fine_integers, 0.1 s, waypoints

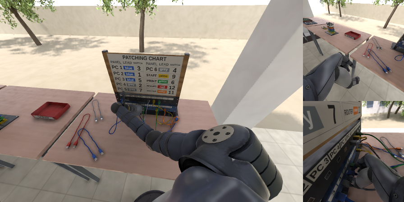R 608 -346 882, 45 -49 -75, -73 -68 0, 7, tips 13 32 123, 16 62 124, 7 44 72, -9 40 64, -21 40 59. L 445 335 993, 9 -64 -77, -99 -14 0, 17, tips 15 -24 124, 15 -69 126, 6 -44 74, -10 -41 66, -21 -39 60. Base. Head -40 42. Camera 113 -53 1473, 57 -48 -67, -64 -77 0
60841,-34561,88223,24750,-10787,9293,665,1350,3156,12280,1572,6221,12391,668,4423,7214,-945,4039,6395,-2125,3952,5855,44457,33454,99326,19602,-16996,7115,1724,1489,-2429,12437,1526,-6948,12559,645,-4358,7416,-1020,-4053,6617,-2107,-3915,5950,0,0,0,-6989,7317

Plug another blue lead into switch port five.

59795,-33494,87889,24759,-10853,9308,860,1628,3449,12284,1585,6045,12355,618,4370,7397,-1041,4030,6541,-2112,3939,5926,44510,33428,99304,19604,-16994,7106,1730,1487,-2439,12437,1520,-6911,12555,640,-4368,7438,-1028,-4049,6535,-2070,-3921,5961,-5,0,-2,-6879,7350
